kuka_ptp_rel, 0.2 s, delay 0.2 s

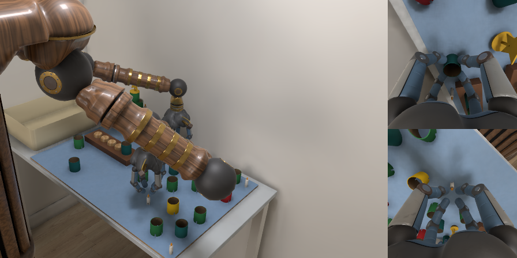R joints 64 60 -121 128 48 -87 -4, 428 -181 91, 0 0 -100, 21 98 0, 27, tips 0 -24 179, 23 0 179, 0 23 179, -24 0 179. L joints 9 60 -82 53 61 -78 75, 781 -2 53, 0 0 -100, -87 -49 0, 43, tips 0 31 178, 32 0 178, 0 -32 178, -31 0 179. Torso joints 448. Base. Camera -380 -985 1021, 69 52 -50, 63 -77 7

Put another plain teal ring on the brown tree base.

L: PTP_REL {A1 0.27, A2 0.10, A3 0.03, A4 0.64, A5 -0.05, A6 -0.39, A7 0.27}
L: GRIP(26.6)
L: SET_thumb({thumb_x 0.0, thumb_y -1.4, thumb_z -0.6})
L: SET_index({index_x -2.2, index_y 0.0, index_z -1.1})
L: SET_middle({middle_x 0.0, middle_y 1.8, middle_z -1.1})
L: SET_ring({ring_x 1.9, ring_y 0.0, ring_z -1.0})
